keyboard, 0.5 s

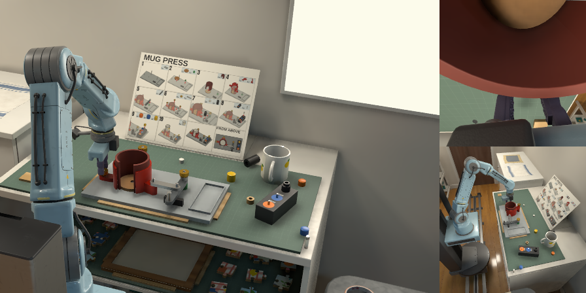R -294 841 1467, 0 100 0, -11 0 -99, 27. Base. Camera 1762, 2 46 89, 100 -5 0

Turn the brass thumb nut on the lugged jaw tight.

> x11
